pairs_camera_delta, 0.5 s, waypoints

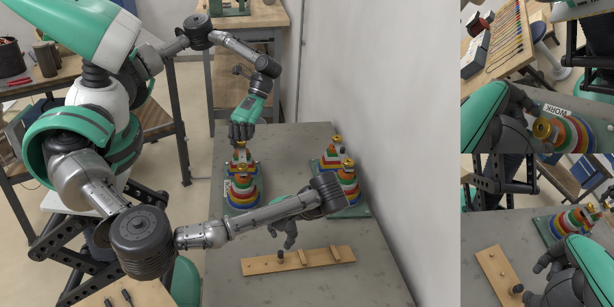R 113 192 828, 5 83 56, -58 -43 69, 15, tips 15 26 124, 15 68 125, 6 43 74, -10 40 66, -21 39 59. L 34 -38 1073, 4 82 57, 66 -45 61, 25, tips 15 -19 125, 15 -75 126, 6 -44 74, -10 -40 66, -22 -40 59. Base. Camera 1531, -5 -83 -56

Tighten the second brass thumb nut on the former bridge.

R: position x=+0 y=+0 z=+0 grip=+1 thumb thumb_x=+0 thumb_y=+0 thumb_z=+1 index index_x=+0 index_y=+0 index_z=+0 middle middle_x=+0 middle_y=+0 middle_z=+0 ring ring_x=+0 ring_y=+0 ring_z=-1 little little_x=+0 little_y=+0 little_z=+0 | L: position x=+0 y=+0 z=+0 rotation rx=-2.7 ry=-49.8 rz=-34.0 grip=-1 thumb thumb_x=+0 thumb_y=+0 thumb_z=+0 index index_x=+0 index_y=+0 index_z=+0 middle middle_x=+0 middle_y=+0 middle_z=+0 ring ring_x=+0 ring_y=+0 ring_z=-1 little little_x=+1 little_y=+1 little_z=+1 | base forward=+0 left=+0 turn_left=+0.0
